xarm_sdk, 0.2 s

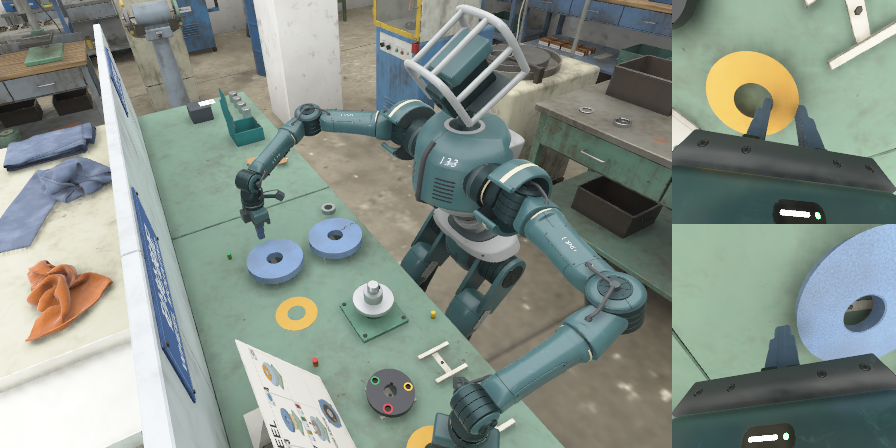R 550 -298 59, 1 -1 -100, -9 100 -1, 0. L 427 527 38, 0 0 -100, -71 71 -1, 34. Base. Camera 734 731 912, -31 -71 -63, -89 45 -6
right.set_servo_cartesian([550.4, -298.0, 58.7, -179.6, 0.3, -175.0])
right.set_gripper_position(0)
left.set_servo_cartesian([427.4, 526.7, 37.8, -179.7, 0.1, -135.2])
left.set_gripper_position(259)
base.move(0.0, 0.0, 0.0)

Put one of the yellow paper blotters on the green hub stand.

right.set_servo_cartesian([550.3, -298.0, 58.4, -179.6, 0.3, -175.0])
right.set_gripper_position(3)
left.set_servo_cartesian([419.4, 489.9, 64.0, -179.7, 0.1, -136.1])
left.set_gripper_position(239)
